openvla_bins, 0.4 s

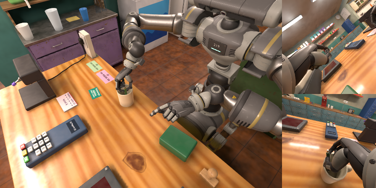R -75 -10 752, 18 92 35, -94 26 -20, 1, tips 15 28 91, 16 46 92, 5 37 55, -9 35 49, -18 34 45. L 82 93 585, -57 70 44, 76 23 61, 0, tips 27 -66 79, 25 -92 102, 4 -34 54, -8 -32 50, -18 -32 46. Camera 1545, -5 -69 -72

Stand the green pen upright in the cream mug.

128 128 128 128 128 128 9 128 125 129 128 131 130 128 128 128 128 128 128 128 128 128 128 128 128 128 128 128 0 128 128 128 128 128 128 128 128 128 128 128 128 128 128 128
